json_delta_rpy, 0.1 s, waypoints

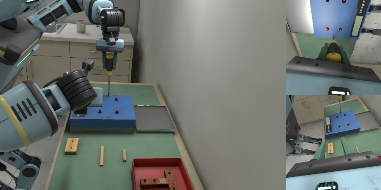R 414 -264 1040, 1 82 -57, 100 0 2, 48. L 498 94 1030, 0 0 -100, -98 18 -1, 33. Base. Camera 468 -926 1393, 17 88 -43, 99 -14 9

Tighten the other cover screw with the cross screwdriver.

{"right": {"position": {"x": 0.5, "y": 0.5, "z": 0.0}, "rotation": {"roll": -0.6, "pitch": 0.2, "yaw": 0.0}}, "left": {"position": {"x": 0.1, "y": 0.6, "z": -5.3}, "rotation": {"roll": -0.5, "pitch": 0.1, "yaw": 5.9}, "grip": 0.00}, "base": {"forward": 0.1, "left": -0.1, "turn_left": 0.0}}
